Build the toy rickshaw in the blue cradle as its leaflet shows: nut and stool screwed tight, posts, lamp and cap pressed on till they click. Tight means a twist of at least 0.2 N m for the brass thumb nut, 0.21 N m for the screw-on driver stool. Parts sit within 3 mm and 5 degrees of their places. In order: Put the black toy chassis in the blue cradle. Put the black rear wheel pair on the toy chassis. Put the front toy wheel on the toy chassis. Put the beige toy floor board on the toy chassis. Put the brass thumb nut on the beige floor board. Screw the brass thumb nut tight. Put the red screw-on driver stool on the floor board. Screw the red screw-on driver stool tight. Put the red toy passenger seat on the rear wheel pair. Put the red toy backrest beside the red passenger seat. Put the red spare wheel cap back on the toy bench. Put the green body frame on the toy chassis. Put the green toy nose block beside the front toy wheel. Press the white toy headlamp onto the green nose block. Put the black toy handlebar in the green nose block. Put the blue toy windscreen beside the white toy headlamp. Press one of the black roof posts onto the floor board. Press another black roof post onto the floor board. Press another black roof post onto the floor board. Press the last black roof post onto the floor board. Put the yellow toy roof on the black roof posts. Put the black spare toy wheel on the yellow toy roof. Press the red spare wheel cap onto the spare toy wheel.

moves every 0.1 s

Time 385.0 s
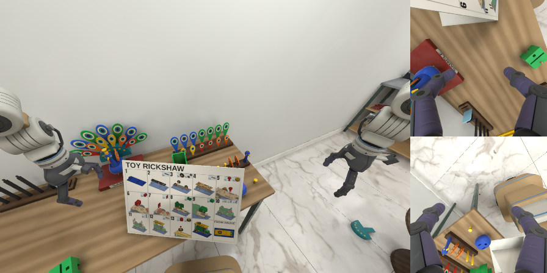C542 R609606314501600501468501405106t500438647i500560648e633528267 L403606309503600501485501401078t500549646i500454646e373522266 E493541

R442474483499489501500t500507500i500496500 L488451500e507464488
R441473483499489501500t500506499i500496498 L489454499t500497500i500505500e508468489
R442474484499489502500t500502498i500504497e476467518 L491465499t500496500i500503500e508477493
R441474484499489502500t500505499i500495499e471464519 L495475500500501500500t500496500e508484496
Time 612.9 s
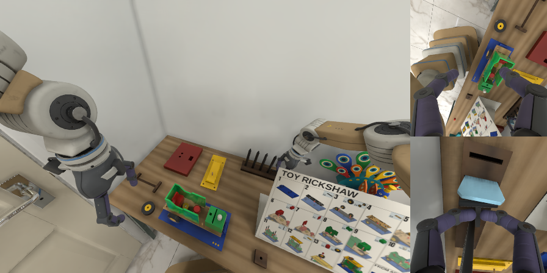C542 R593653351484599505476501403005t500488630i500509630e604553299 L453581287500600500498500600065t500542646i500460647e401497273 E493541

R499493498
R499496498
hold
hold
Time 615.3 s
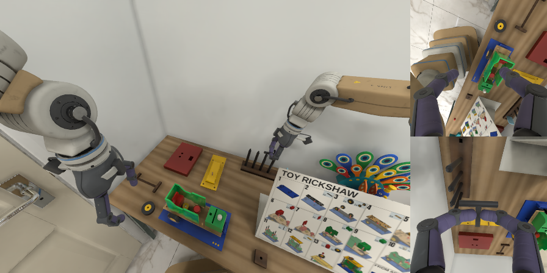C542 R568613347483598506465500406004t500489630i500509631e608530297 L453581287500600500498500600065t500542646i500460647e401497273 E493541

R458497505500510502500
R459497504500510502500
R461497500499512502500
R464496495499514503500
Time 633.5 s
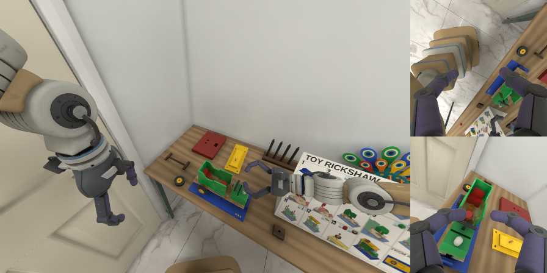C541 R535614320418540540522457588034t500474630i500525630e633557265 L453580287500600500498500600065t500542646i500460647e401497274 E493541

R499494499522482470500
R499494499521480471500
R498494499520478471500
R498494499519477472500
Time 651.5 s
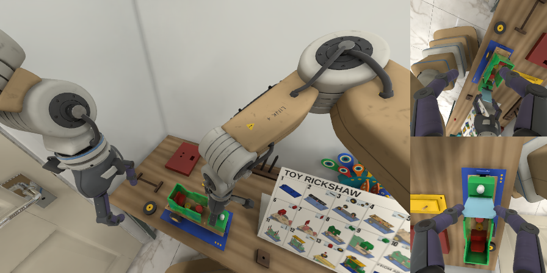C542 R510621295504600508460509409046t500469646i500532646e548518304 L453580287501600500498500600065t500542646i500460647e402497273 E493541

R501499499
hold
R501499499
R501501499499500500500
R501503500498500501500
R501504501498500501500
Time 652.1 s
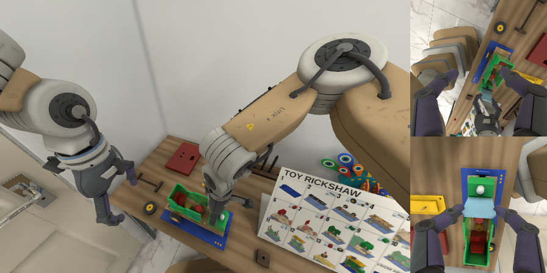C542 R510622296504600507460508409046t500469646i500532646e549519304 L453580287501600500498500600065t500542646i500460647e402497273 E493541

R501505501498500501500
R501504500498500501500
R501502500
hold
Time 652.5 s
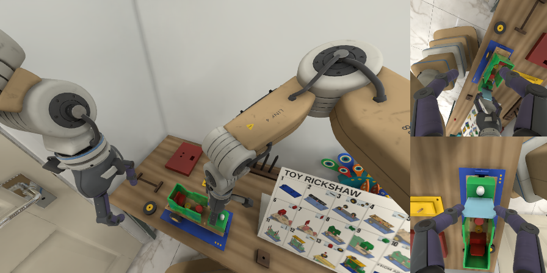C542 R510624296503600504460505409046t500469646i500532646e550521305 L453580287501600500498500600065t500542646i500460647e402497273 E493541

R501499499
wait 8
R501500498
hold
R501501499
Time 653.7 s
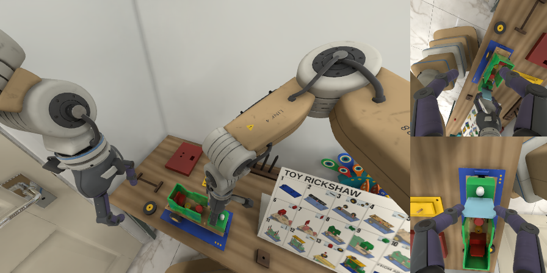C542 R511624296503600504460505409046t500469646i500532646e550521305 L453580287501600500498500600065t500542646i500460647e402497273 E493541

R500501499
R500501499
hold
R501501499
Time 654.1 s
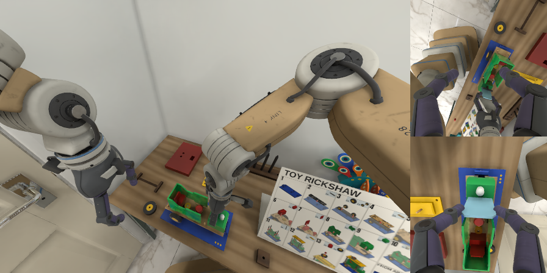C542 R510625296503600504460505409046t500469646i500532646e550522305 L453580287501600500498500600065t500542646i500460647e402497273 E493541

R501502499
R501499499
hold
hold
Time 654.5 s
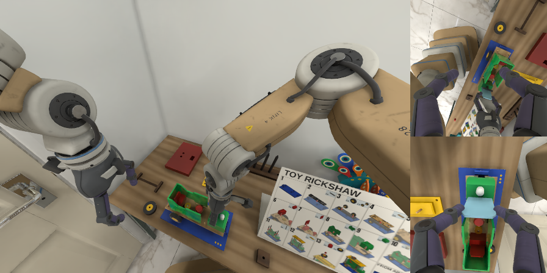C542 R510625296503600504460505409046t500469646i500532646e550522305 L453580287501600500498500600065t500542646i500460647e402497273 E493541

hold
hold
hold
hold
R501498499
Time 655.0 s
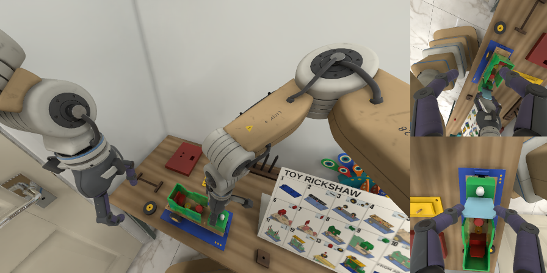C542 R510625296503600504460505409046t500469646i500532646e550522305 L453580287501600500498500600065t500542646i500460647e402497273 E493541

hold
hold
R501498500
hold
hold
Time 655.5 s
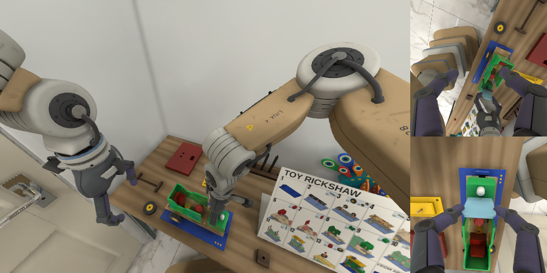C542 R511624296503600504460505409046t500469646i500532646e550522305 L453580287501600500498500600065t500542646i500460647e402497273 E493541

hold
R500499499499499501500
hold
hold
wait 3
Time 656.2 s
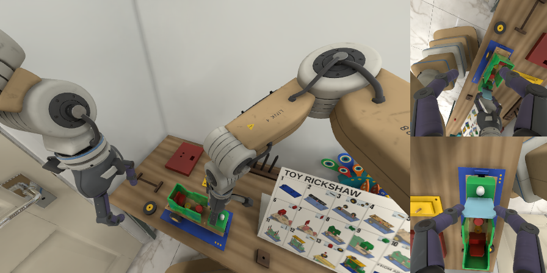C542 R510624296502600503460504408046t500469646i500532646e551522306 L453580287501600500498500600065t500542646i500460647e402497273 E493541

R500499498500501499500
hold
hold
hold
R501499500
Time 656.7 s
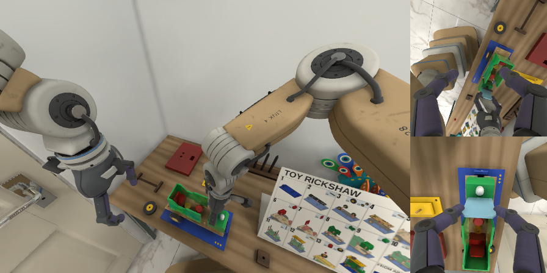C542 R510624296503600503460504409046t500469646i500532646e550522305 L453580287501600500498500600065t500542646i500460647e402497273 E493541

R501499500500500501500
hold
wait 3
R501499499
R501500499
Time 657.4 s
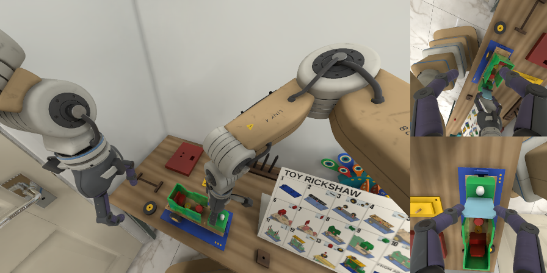C542 R510625296502600503459504409046t500469646i500532646e551522306 L453580287501600500498500600065t500542646i500460647e402497273 E493541

hold
R501500499
R501501499
R501502499
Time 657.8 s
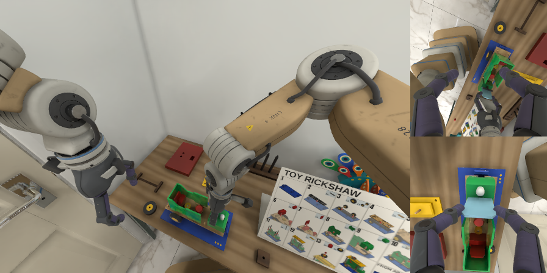C542 R510625296502600503459504409046t500469646i500532646e551523306 L453580287501600500498500600065t500542646i500460647e402497273 E493541

R500502499
R500503499
R501504499
R501504499
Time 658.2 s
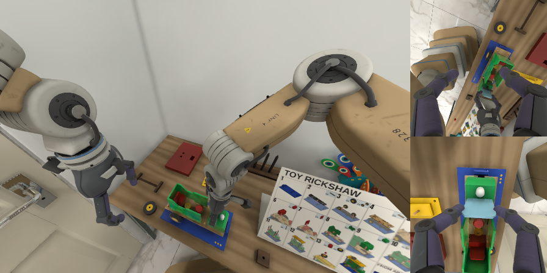C542 R510627296502600503459504409046t500469646i500532646e550524306 L453580287501600500498500600065t500542646i500460647e402497273 E493541

R501503499
R501502499
R501502499
hold
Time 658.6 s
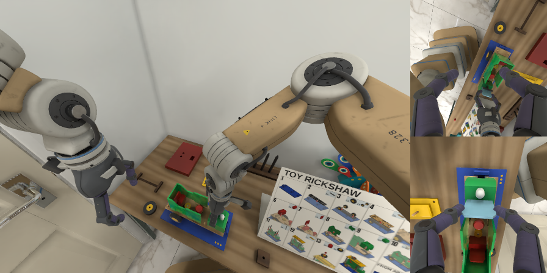C542 R510628296502600503459504409046t500469646i500532646e550525306 L453580287501600500498500600065t500542646i500460647e402497273 E493541

hold
R501499499
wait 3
Rt500521494i500468489
Rt500509498i500486497
Rt500499500i500501500
Rt500497500i500503500
Rt500496500i500504500
Rt500490500i500509500
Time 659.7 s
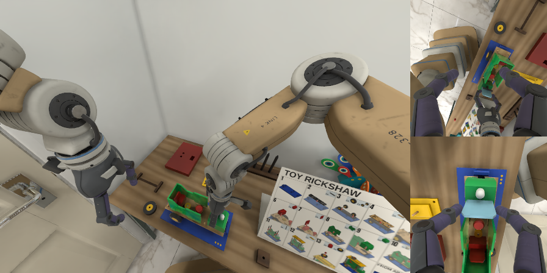C542 R510628296502600503459504409053t500465646i500535646e550525306 L453580287501600500498500600065t500542646i500460647e402497273 E493541

hold
Rt500494500i500505500
hold
hold
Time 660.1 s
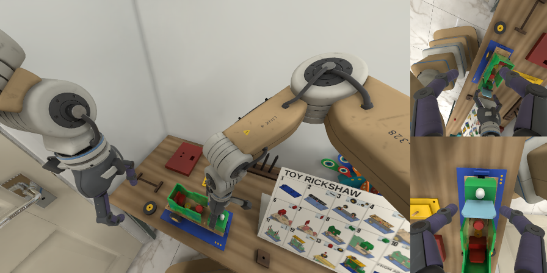C542 R510628296502600503459504409067t500458646i500541646e550525306 L453580287501600500498500600065t500542646i500460647e402497273 E493541

hold
hold
hold
R500496499
R500491499t500501500i500499500
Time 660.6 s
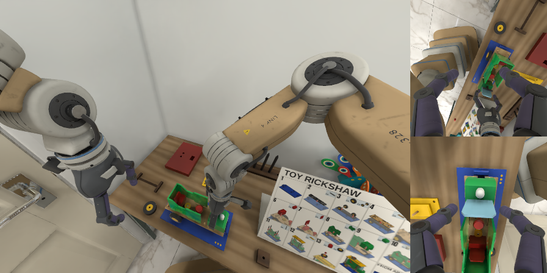C542 R510628296502600503460504409067t500458646i500541646e550525306 L453580287501600500498500600065t500542646i500460647e402497273 E493541

R503482499501498499500t500504500i500494500
R506474500501495498500t500502500i500498500
R515469502500487495500t500505500i500495500
R526467504499477492500t500503500i500496500
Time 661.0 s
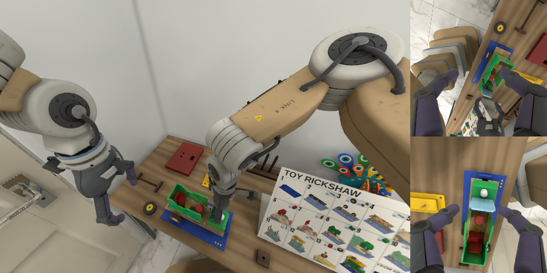C542 R514617297506600504472506404059t500462646i500537646e552517304 L453580287501600500498500600065t500542646i500460647e402497273 E493541

R534468506497469489500t500510499i500485498
R539469507496465487500t500507500i500493500
R534475506496470488500t500503500e509476489
R524482504497479491500t500509499i500488498e504482491
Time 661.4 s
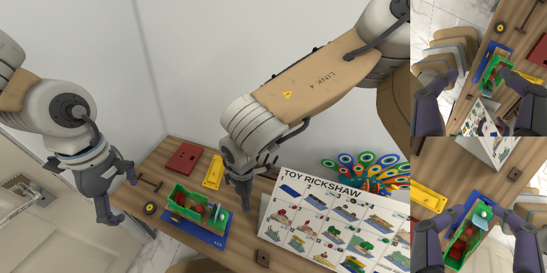C542 R528606300519598505515502401044t500469646i500529646e558506300 L453580287501600500498500600065t500542646i500460647e402497273 E493541

R513490502498488495500t500504501i500496501
Rt500504501i500497501
Rt500503500i500495500
Rt500501500i500501500
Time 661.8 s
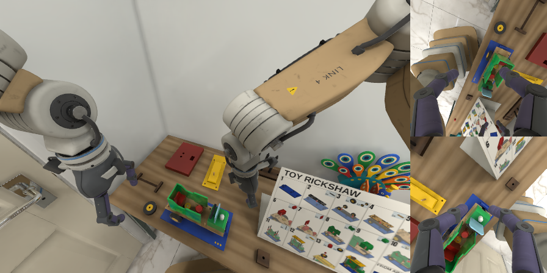C542 R530605300521598505522500402030t500475646i500522646e559504299 L453581287500600500498500600065t500542646i500460647e402497273 E493541

Ri500501500
B501502508
B503505524
B504508542
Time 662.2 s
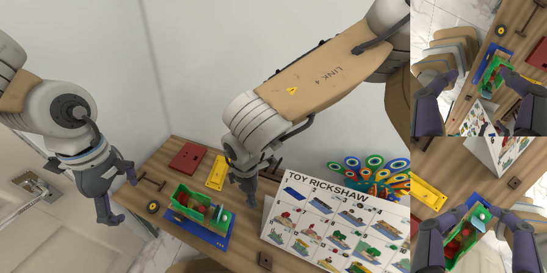C541 R530605300521598505522500402032t500475646i500524646e560504298 L453580287500600500498500600065t500542646i500460647e402497275 E493541

B506511556
B507512562
B507512562
B505511553
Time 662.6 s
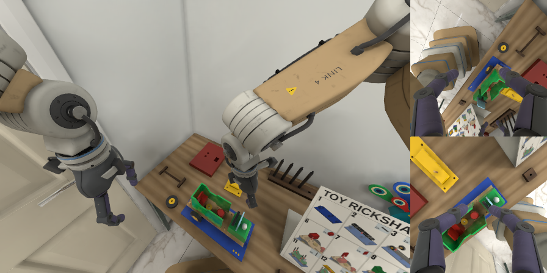C542 R530605300522598505522500402033t500475646i500524646e561504297 L453581287501600500498500600065t500542646i500460647e404497275 E493541

B504508538
hold
hold
hold
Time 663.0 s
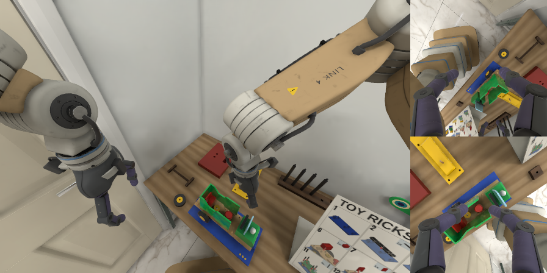C542 R531605300522598505522500402033t500475646i500524646e559504299 L454580287501600500498500600065t500542646i500460647e402497273 E493541

hold
hold
R507500504
R517502510
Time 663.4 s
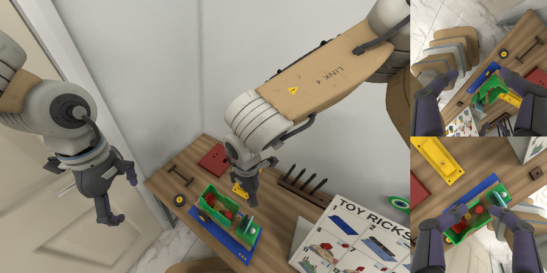C542 R532605302522598505522500402033t500475646i500524646e560504299 L454581287501600500498500600065t500542646i500460647e402497273 E493541

R531506518
R542508525
R549509530
R551509532
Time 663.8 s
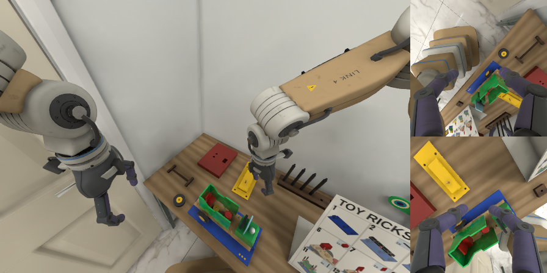C542 R549609312521598504522500402033t500475646i500524646e574507301 L453580287501600500498500600065t500542646i500460647e401497273 E493541

R552510533e544516501
R551510533e540517499
R551510532e535516497
R552509533e535520496
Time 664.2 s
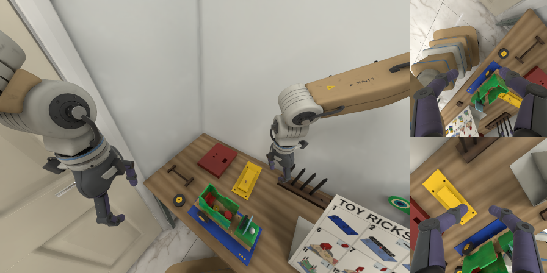C542 R570614326521598504522499402033t500475646i500524646e591513300 L453580287501600500498500600065t500542646i500460647e401497273 E493541

R552509533501500499500e528520497
R551509533e524521497
R549509531e518520498
R545508529e513521500
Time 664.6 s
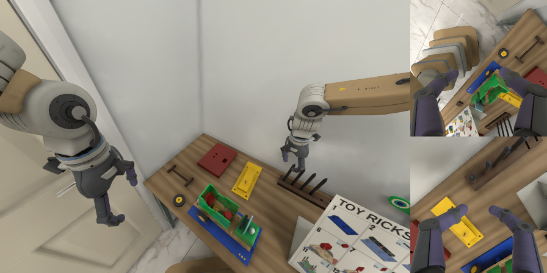C542 R591618339521598504522499402033t500475646i500524646e602521298 L453580287500600500498500600065t500542646i500460647e401497273 E493541

R534505523e508518501
R523502515
R510500507
hold
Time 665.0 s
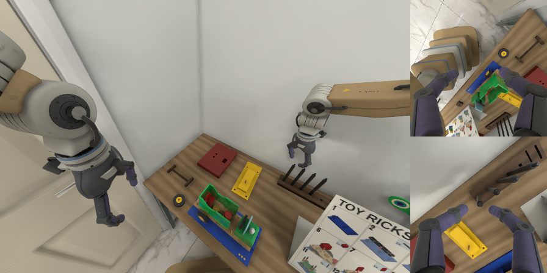C542 R600620344521598504522499402033t500475646i500524646e605526298 L453580287500600500498500600065t500542646i500460647e401497273 E493541

hold
hold
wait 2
R498498499
R496497499
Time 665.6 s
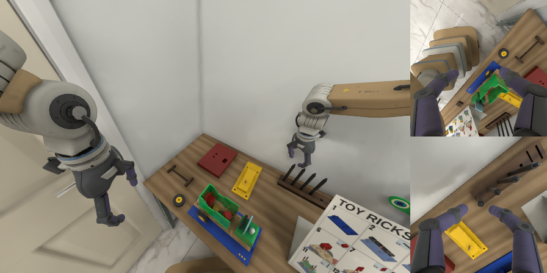C542 R600620344522598505522500402033t500475646i500524646e605526298 L453580287500600500498500600065t500542646i500460647e401497273 E493541

hold
hold
hold
R500504498
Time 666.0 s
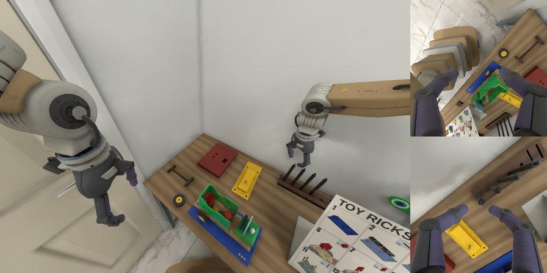C542 R599620345522598505522500402033t500475646i500524646e604526298 L453580287500600500498500600065t500542646i500460647e401497273 E493541

R500509496
R501515495501500499500
R501518495
R502517497e500516503
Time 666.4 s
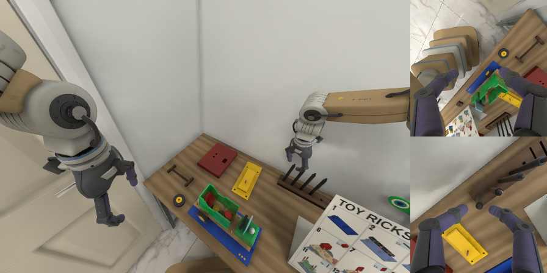C542 R600627343522597505522500402033t500475646i500524646e605529298 L453580287500600500498500600065t500542646i500460647e401497273 E493541

R502514498e500517503
R502509499
R501505499
hold
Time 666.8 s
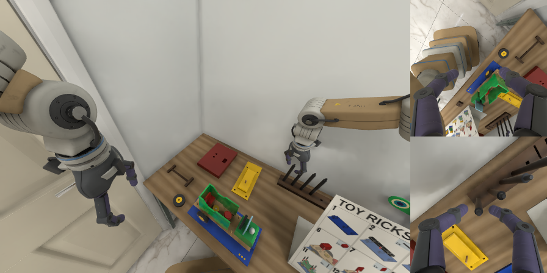C542 R601631343522597505522500402033t500475646i500524646e606534299 L453581287500600500498500600065t500542646i500460647e401497273 E493541

hold
hold
Rt500505500i500495500
hold
R500499499t500505500
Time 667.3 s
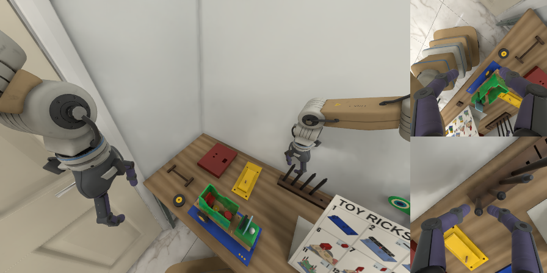C542 R601631343522597505522500402025t500479646i500520646e606534299 L453581287500600500498500600065t500542646i500460647e401497273 E493541

Rt500505500i500495500
Rt500505500i500495500
Rt500505500
Rt500505500i500495500
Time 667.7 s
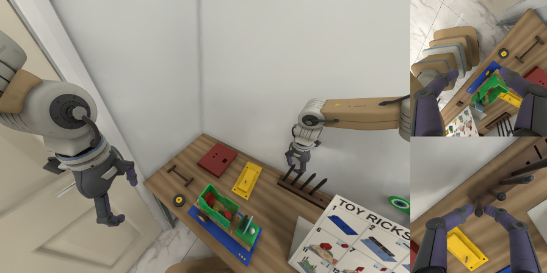C542 R601631343522597505522500402014t500485646i500515646e606534299 L453581287500600500498500600065t500542646i500460647e401497273 E493541

Rt500505500i500495500
Rt500505500i500495500
Rt500506498i500492497
Rt500518491i500473486
Rt500528482i500459471
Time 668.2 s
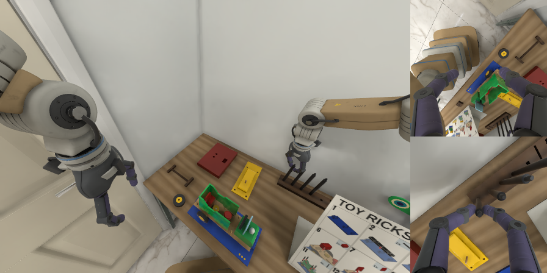C542 R601631343522597505522500402008t500489646i500513647e606534299 L453581287500600500498500600065t500542646i500460647e401497273 E493541

Rt500531479i500456466
Rt500531480i500455467
hold
hold
R499493499
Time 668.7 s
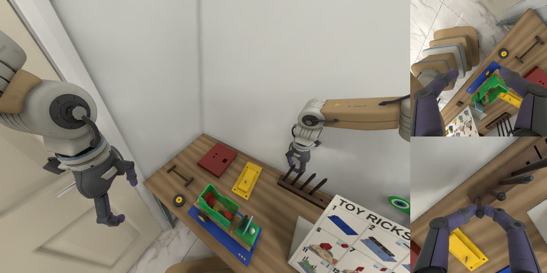C542 R601631343522597505522500402005t500490645i500512646e606534299 L453581287500600500498500600065t500542646i500460647e401497273 E493541

R497487498
R492480497
R483476496
R469476492
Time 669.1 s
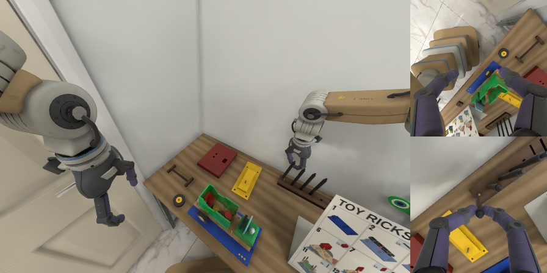C542 R596624343522597506522501402005t500490645i500512646e606530298 L453580287500600500498500600065t500542646i500460647e401497273 E493541

R455479489499498500500
R445483487499492501500
R441487486498486501500e469486511
R439491485498481501500e466483510
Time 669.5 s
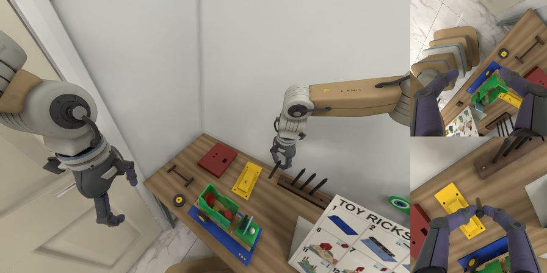C542 R574618338521598508535500406005t500490645i500512646e597525301 L453580287500600500498500600065t500542646i500460647e401497273 E493541

R438493485498477502500e463486510
R439494485499475502500
R440494486499475502500
R440494486499475502500
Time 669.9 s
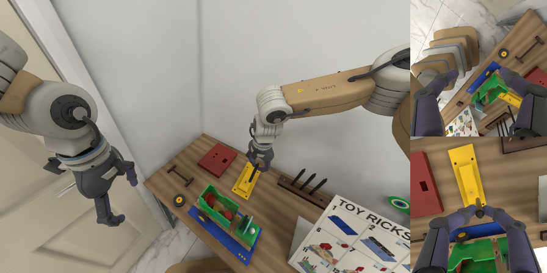C542 R549616333515598512565500424005t500490645i500512646e583521305 L453581287500600500498500600065t500542646i500460647e402497273 E493541

R440493486500475501500
R439493485500474501500
R439494485501474500500
R440494486501475500500e453497496
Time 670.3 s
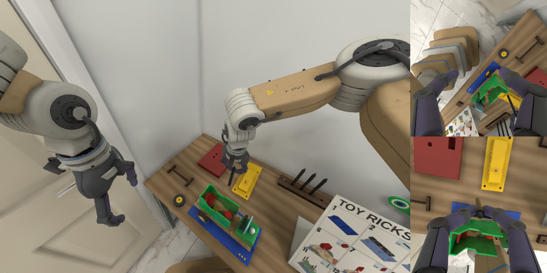C542 R524614328510598517588500452005t500490645i500512646e566519307 L453581287500600500498500600065t500542646i500460647e402497273 E493541

R441494486502476500500e453495492
R446496487502478500500
R454499488502480500500
R470502492501487500500
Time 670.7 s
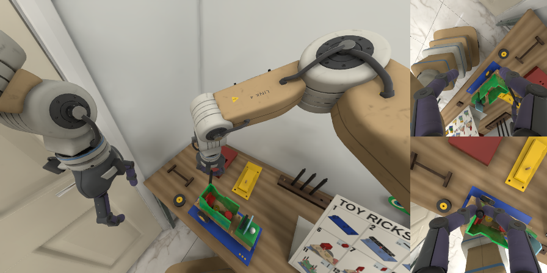C542 R503613324505598521598499481005t500490645i500512646e548518304 L454580287500600500498500600065t500542646i500460647e402497273 E493541

R484504496501493500500
R495502498501497501500
R500500499
hold
